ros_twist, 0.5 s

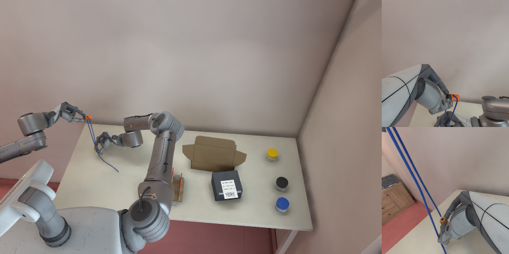R 698 15 824, -24 78 -58, 96 28 -3, 5, tips 17 35 122, 19 65 124, 7 47 72, -11 45 64. L 699 31 1056, 10 -75 -66, -99 -4 -10, 5, tips 16 -34 135, 17 -63 136, 7 -48 72, -11 -45 64. Base. Camera -338 -274 2061, 67 -12 -74, -16 -99 2

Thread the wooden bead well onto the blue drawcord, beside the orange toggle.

right_twist: {linear: {x: -0.001, y: 0.002, z: 0.018}, angular: {x: -0.01, y: 0.04, z: 0.00}}
right_gripper: {position: 0.000}
right_thumb: {thumb_x: 0.000, thumb_y: 0.000, thumb_z: 0.000}
right_index: {index_x: 0.000, index_y: 0.000, index_z: 0.000}
right_middle: {middle_x: 0.000, middle_y: 0.000, middle_z: 0.000}
right_ring: {ring_x: 0.000, ring_y: 0.000, ring_z: 0.000}
left_twist: {linear: {x: 0.000, y: 0.000, z: 0.000}, angular: {x: 0.00, y: 0.00, z: 0.00}}
left_gripper: {position: 0.000}
left_thumb: {thumb_x: 0.000, thumb_y: 0.000, thumb_z: 0.000}
left_index: {index_x: 0.000, index_y: 0.000, index_z: 0.000}
left_middle: {middle_x: 0.000, middle_y: 0.000, middle_z: 0.000}
left_ring: {ring_x: 0.000, ring_y: 0.000, ring_z: 0.000}
cmd_vel: {linear: {x: 0.000, y: 0.000}, angular: {z: 0.000}}
